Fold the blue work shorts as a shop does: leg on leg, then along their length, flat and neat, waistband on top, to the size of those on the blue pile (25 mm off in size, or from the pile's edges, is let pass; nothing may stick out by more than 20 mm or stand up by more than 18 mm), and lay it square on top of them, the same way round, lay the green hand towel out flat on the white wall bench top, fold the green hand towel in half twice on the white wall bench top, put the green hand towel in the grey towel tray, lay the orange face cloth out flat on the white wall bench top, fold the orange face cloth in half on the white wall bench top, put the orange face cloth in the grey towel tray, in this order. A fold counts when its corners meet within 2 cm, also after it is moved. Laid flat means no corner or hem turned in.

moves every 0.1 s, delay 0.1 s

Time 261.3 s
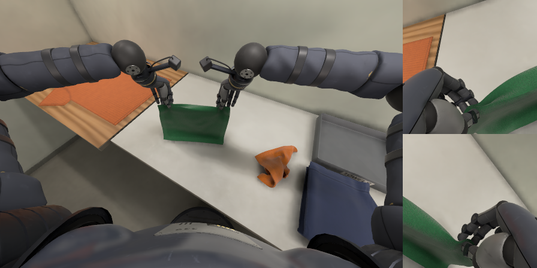C554 R519591349487598482505519598000t516547621i527559626m505562626r488553621l472555609e599536300 L468591351512597481496481402001t517455622i521438625m504440624r488444622l472442609e387537301 E506554

R502509515499500500500 L502509515499500500500
R502510515499500500500e496503503 L501510515499500500500
R501511514498500500500 L501511514498500500500
R501511513 L501511513498500500500
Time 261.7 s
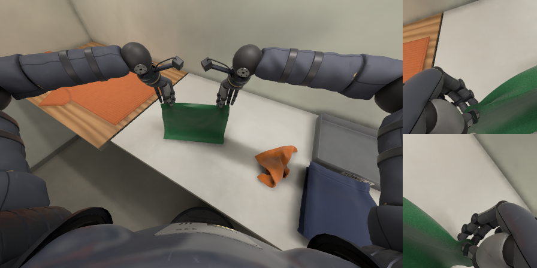C554 R520595355487597480504521598000t516547621i527559626m505562626r488553621l472555609e597537302 L468595357512597479495479402001t517455622i521438625m504440624r488444622l472442609e390539304 E506554

R501512512498500500500 L501512513498500500500
R502513512498500500500 L501513512498500500500
R502513512498500501500 L501513512498500500500
R501513512498500501500 L501513511498500500500
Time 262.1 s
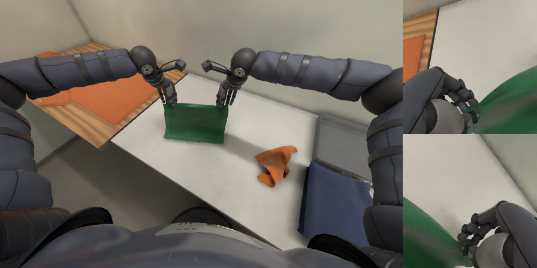C554 R521600360487596477504524597000t516547621i527559626m505562626r488553621l472555609e594541304 L469601363511596475495476403001t517455622i521438625m504440624r488444622l472442609e394542307 E506554

R501513512498500500500 L502513511498500500500e509502507
R501514511498500500500 L501514511498500500500
R501514510498500500500 L501513511498500500500
R501514511498500500500 L501514511498499501500
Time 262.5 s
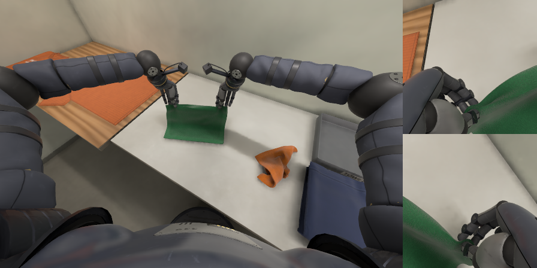C554 R521606365487595473504528596000t516547622i527559626m505562626r488553621l472555609e591545306 L469607368511595472495472404001t517455622i521438625m504440624r488444622l472442609e397544310 E506554

R501514511498500500500 L501514511498499501500
R502514511498500500500 L501514510498500500500
R501514511498500500500 L501513511498500500500r500501500
R501514511498500500500 L501514511498500500500
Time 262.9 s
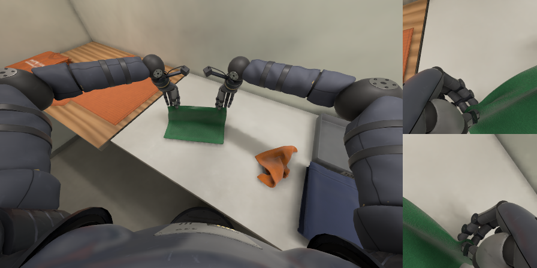C554 R521613370487594470504531595000t516547622i527558626m505562626r488553621l472555609e587549307 L470613372511594469496469405001t517455622i521438625m504440624r488444622l472442609e401547313 E506554

R501513511498500500500 L501514511497500500500
R501514510497500500500 L502514510497500500500
R502514510e488506505 L501514510498500500500
R501515510498500500500 L501514510498500500500
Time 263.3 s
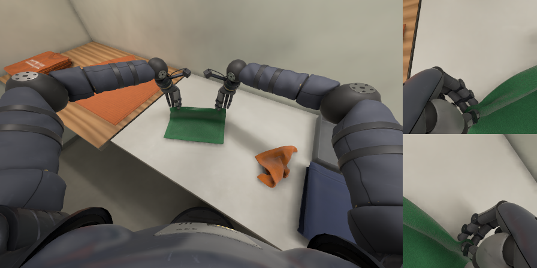C554 R522619374487593466504535594000t516547622i527558626m505562626r488553621l472555609e583553309 L470619377511593465496465406001t517455622i521438625m504440624r488444622l472442609e406550315 E506554

R501514510498500500500 L501514510497500500500
R501514510497500501500 L501514511497500500500
R502514511497500501500 L501515511497500500500
R501515511497500500500 L501514511497500500500t503473485
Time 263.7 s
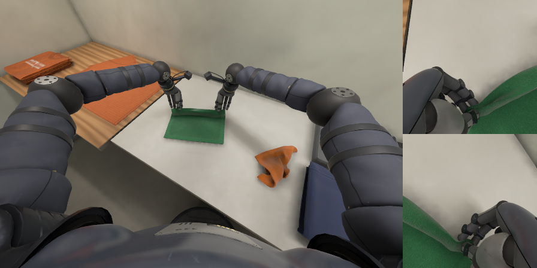C554 R522625379486592462504539592000t516547622i527558626m505562626r488553621l472555609e577557311 L471625381511591461496461408001t517455622i521438625m504440624r488444622l472442609e412555318 E506554

R501514511497500500500 L501514511497500500500
R501513512497500500500 L501513512497500500500
R501513513496501500500 L501514512496500501500
R501512512496500500500 L501512511496500501500
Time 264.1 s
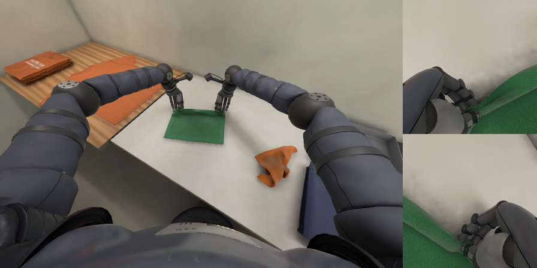C554 R523631384486589457504544590000t516547622i527558626m505562626r488553621l472555609e566562312 L471631386510589456496456410001t517456622i521438625m504440624r488444622l472442609e420559320 E506554

R501507507497500500500 L501507507
hold
R501500500
hold
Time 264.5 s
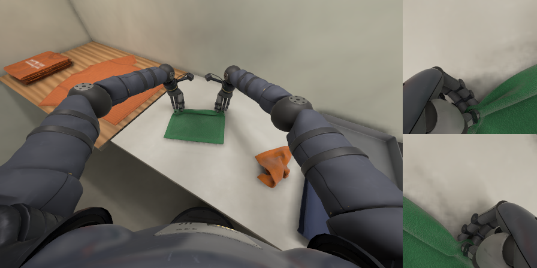C554 R523633386486588455504546589000t516547622i527558626m505562626r488553621l472555609e559564312 L471633388510588454496454411001t517456622i521438625m504440624r488444622l472442609e424561321 E506554

R500500500
R500500501501500500500m500489495 Lt503473485
R500499502503500499500t502518491i493484494m500491497r500501500l500501500 L500500502502500500500t501482491i499515495m500506499r500498500l500498500
R500498502505500499500t500500499i494493497m500496498r500505500l500505500 L500499503505500500500t499499499i499506499m500500501r500494500l500495500
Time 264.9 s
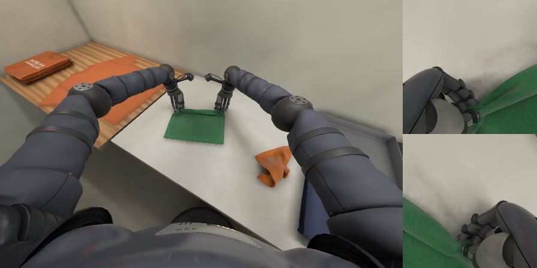C554 R523633386486589456504544589000t516547622i526558626m504562626r488553621l472556609e560564312 L471633388510589455496455411001t517456622i521438625m504440624r488444622l472442609e424561321 E506554

R501498503506500500500t500486502i495503499m500500499r500509500l500506500 L500498503506500500500t498513502i500499500m500496501r500492500l500493500e492494498
R501498504507500500500t501486503i498502500m500499500r500507500l500506500 L500497503506499499500t498514502m500497501l500494500
R501498504507500500500t502482503i498508500m500505500r500508500l500507500 L500497504507499499500t498517502i500494500m500493501r500493500l500493500
R500498503506500500500t500490501i499505500m500504500r500504500l500506500 L500498503507500500500t499509501i500496500m500497500r500497500l500496500
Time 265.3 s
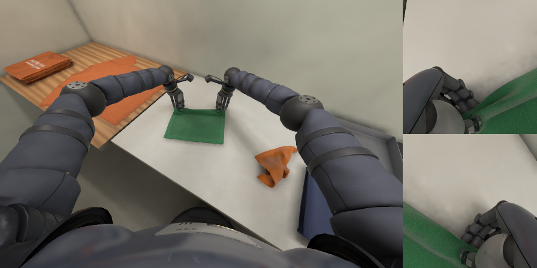C554 R523633388486593465504535593014t515533624i521562626m504561625r488562621l472563609e566563312 L471632390511593464496464407018t515469624i521437625m504436625r488436622l472434610e420559320 E506554

R500498503506500500500t500493500i500506500m500506500r500506500l500508500 L500498503506500500500t500507500i500494500m500494500r500494500l500494500
R500497504507500500500t500499500i501502500m500502500r500503500l500504500 L500498503506500500500t500502500i500497500m500497500r500497500
R501497504507500500500t500496500i501505500m500506500r500506500l500506500 L501497503507500500500t501504500i500495500m500495500r500494500l500494500
R500498503506500499500t500497500m500504500r500504500l500503500 L501497504507500499500
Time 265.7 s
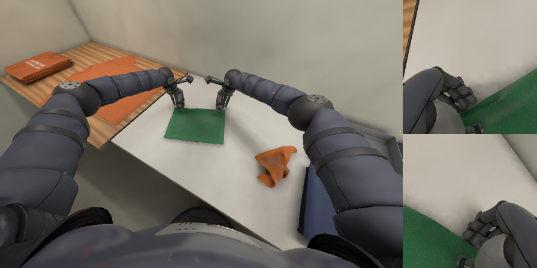C554 R523632390487596475504526596026t515526625i521567625m504567625r488568621l472570609e571562311 L471632392511596473496474404030t515476624i521431625m504431625r488430622l472428610e417558319 E506554

R500498503506500499500t500494500i500506500m500507500r500506500l500506500e507494499 L500497504506500499500t500505500i500495500m500495500r500495500l500495500
R500497504506500500500t500497500i500503500m500503500r500503500l500503500 L500497503506500500500t500503500i500497500m500497500
R500496504507500500500t500494500i500506500m500506500r500506500l500506500 L500496503507500500500t500505500i500495500m500495500r500495500l500495500
R500497503507500500500t500497500i500503500m500503500r500503500l500503500 L500497503507500500500t500503500i500497500r500497500l500497500
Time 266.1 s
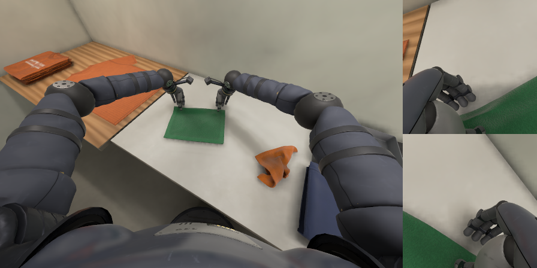C554 R523630392487598484505517598037t515521625i521573625m504573625r488574622l472575609e574560311 L472630394511598483496483402039t515480624i521426625m504426625r488425622l472423610e414557318 E506554

R501497504506500500500t500494500i500506500m500506500r500506500l500506500 L500497503506500499500t500506500i500495500m500495500r500495500l500495500
R500496504506500500500t500497500i500503500m500502500r500503500l500503500 L500497503506500499500t500503500i500497500r500497500l500497500e496494499
R500496504507500500500t500493500i500506500m500506500r500506500l501506500 L500497504506500500500t500506500i500495500m500495500r500495500l501495500
R500497503506500500500 L500496503506500500500t500504500i500496500
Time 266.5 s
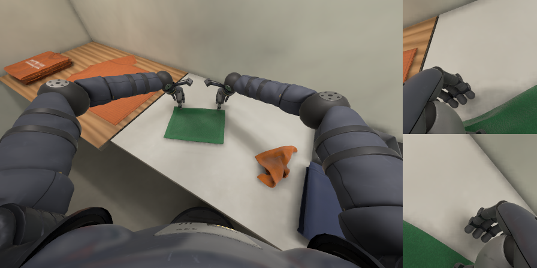C554 R523629394487599493504507600048t515516625i521578625m504578625r488579622l472581610e576559310 L472629396512599492496492400049t515485624i521421625m504421625r488420622l472418610e413556318 E506554

hold
R500499500501500500500l500501500
hold
hold
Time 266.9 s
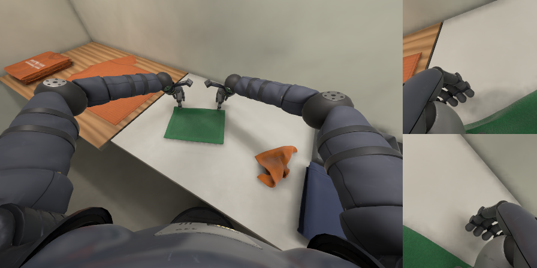C554 R523629395488599496505504600055t515512625i521581625m504582625r488582622l473584609e577559310 L472628396512599495496495400054t515488624i521418625m504418625r488418622l473416610e412556318 E506554

R505494494501494500500i500501500 L499494500501507501500m500499500r500499500
R509488487502487499500r500501500l500501500 L497488500501514501500t500501500i500499500l500499500
R511485482502485499500 L497486499501516501500
R510487479501485500500m500501500 L499488498500517501500
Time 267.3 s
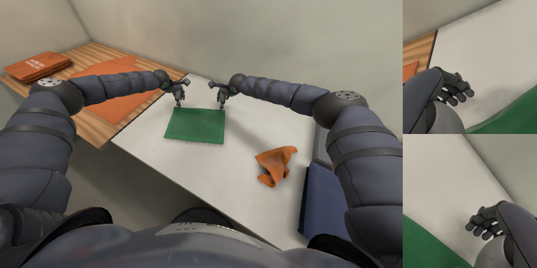C554 R526625390489599497490502599056t515511624i521582625m504582625r488583621l472585609e586557308 L471624396510599494480496402056t515489624i521418625m504418625r488417622l473415610e409554317 E506554

R508490478501485500500e527491489 L499491498500517501500
R506493477501485500500e524491489 L499492498500516501500
R504495479501485500500 L500495497501516502500
R503496482501485500500 L502497496502516502500
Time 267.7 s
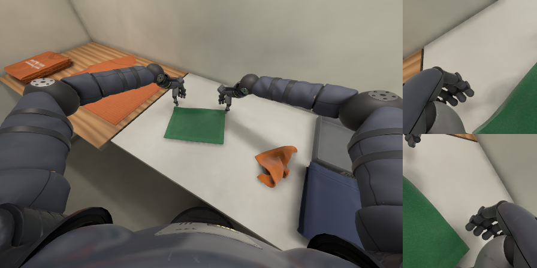C554 R529622381490599497468500595056t515511624i521582625m504583625r488583621l472585609e597554303 L470621395506600493457496410056t515489624i521417625m504418625r488417622l473415610e408555316 E506554

R502499483501485500500 L505499495501517502500
R501499483501485500500 L507498496501517502500
R501499481501485500500 L511499495502516502500
R501498480501485500500 L513499494502516502500
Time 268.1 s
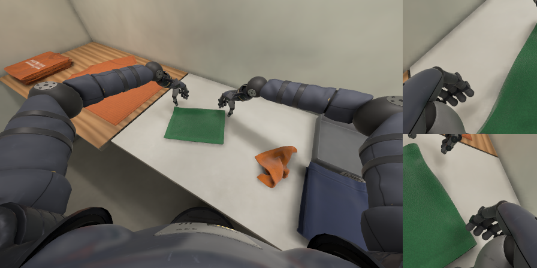C554 R530621373491600497448498585056t515511624i521582625m504583625r488583621l472585609e603555299 L473621393502600494436497423056t515489624i521417625m504418625r488417622l473415610e409557316 E506554

R501498479501485500500 L515499493502516502500
R500499479501485500500 L516498493502516501500
R499500480501485500500 L517499492501516502500
R499499481502485500500 L519499492501517502500
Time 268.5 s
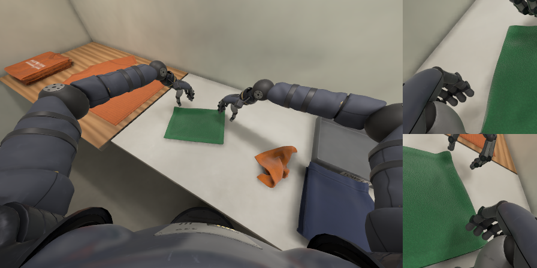C554 R530620364492600497430497571056t515511624i521582625m504583625r488583621l472585609e608556295 L480621391498600497420496441056t515489624i521417625m504418625r488417622l473415610e412559318 E506554

R499499481502485500500 L520499492502517502500
R500500482501485500500e507502494 L520499493502516502500e514501505
R498500483501485500500 L521500493502516502500e516500506
R497500484501486500500 L524500492502516501500e518502506
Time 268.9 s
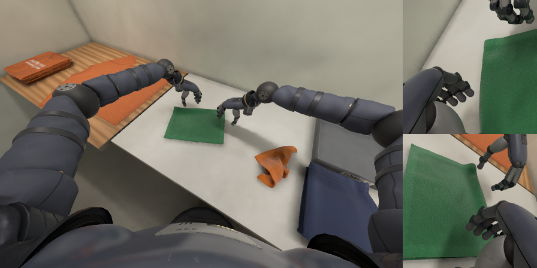C554 R530620357493600498416495554056t515511624i521582625m504583625r488583621l472585609e611557293 L489620387494600501407495463056t515489624i521417625m504418625r488417622l473415610e419559320 E506554

R496501484501488501500 L530501491502514501500e520502505
R496502485502489501500 L535502490502512501500
R495503486501491501500 L537502490502511501500
R495502488501492501500 L538502491503510500500
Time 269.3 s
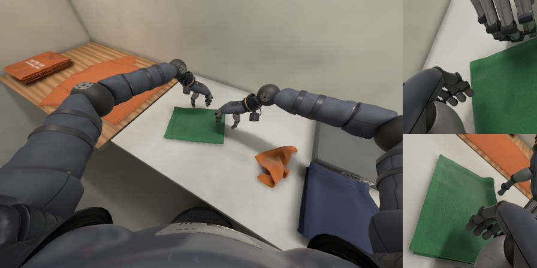C554 R528621350492600499408493539056t515511624i521582625m504583625r488583621l472585609e612559291 L503621384493600505402494481056t515489624i521417625m504418625r488417622l473415610e429561322 E506554

R494503489501492501500 L537504491503510500500
R494505489501492501500 L537505490502510500500
R494506490502491501500 L537505491502511501500e532503501
R495506491502490501500 L536506491503512501500e532502500
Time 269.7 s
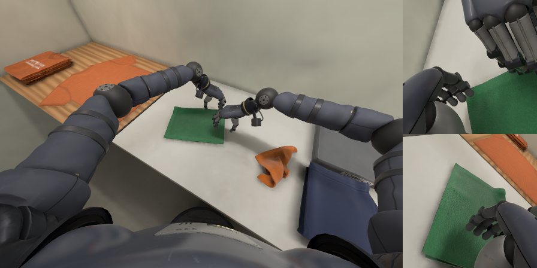C554 R525622345491600500404491527056t515511624i521582625m504583625r488583621l472585609e612562291 L519622380494599509400494496056t515489624i521417625m504418625r488417622l473415610e442563323 E506554

R496508493502489501500 L529508493503513500500e529504499
R497513495502490501500 L519513495503513500500
R497523497501494501500 L509523498502508500500
R498530499e494514501 L503530499
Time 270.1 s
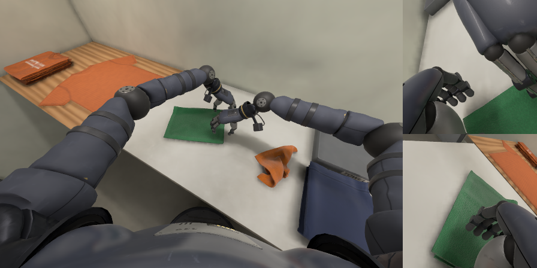C554 R524628343489599501402489513056t515511624i521582625m504583625r488583621l472585609e610567291 L528628378495599514401493513056t515489624i521417625m504418625r488417622l473415610e452566323 E506554

R500522500 L500522499
R501508500500500500500
hold
L500499500
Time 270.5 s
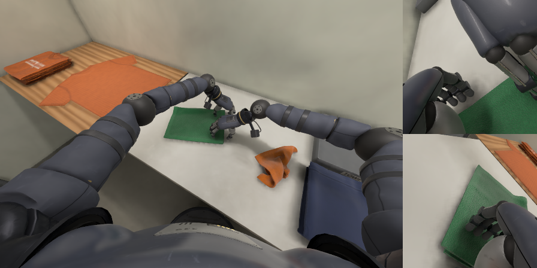C554 R524634343489599501401489513056t515511624i521582625m504583625r488583621l472585609e610570291 L528634378495599514401494513056t515489624i521417625m504418625r488417622l473415610e454569322 E506554

R500500500
hold
hold
R500500500 L500501499
R499501500 L500502500
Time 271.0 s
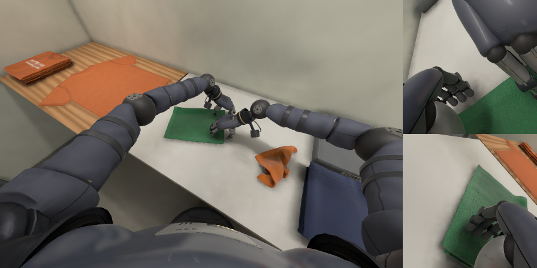C554 R524634343489599501401489513056t515511624i521582625m504583625r488583621l472585609e609570291 L528634378495599514401494513056t515489624i521417625m504418625r488417622l473415610e454569321 E506554

R499502500 L499503500
L500503500
R500501500 L500503501
R500501500 L500503500
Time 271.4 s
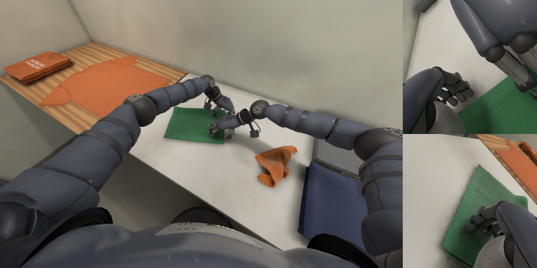C554 R523635343489599501401489513056t515511624i521582625m504583625r488583621l472585609e609570291 L528636378495599514401494513056t515489624i521417625m504418625r488417622l473415610e454570321 E506554

R500502500 L499503500
L499504501
R500501500
R500502500
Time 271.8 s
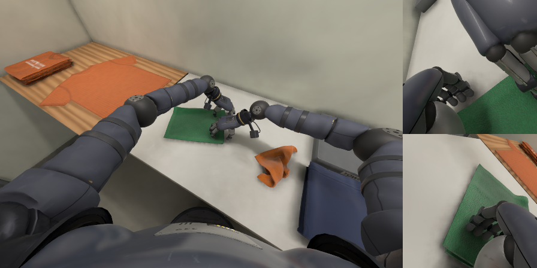C554 R523635343489599501401489513056t515511624i521582625m504583625r488583621l472585609e609570291 L528636378496599514401494513056t515489624i521418625m504418625r488417622l473415610e455571321 E506554

hold
R500503500
Rt500499500 Lt501500500i500499500
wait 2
Rt500503500i500498500m500499500r500494500l500494500 Lt500497500i500502500m500501500r500506500l500507500
R500503500499499498500t501511499i500495500m500497500 L499504500t500489499i500506500m500503499
R499503501t501520497i499490499m500495499 L498504500t501480497i500510499m500505499
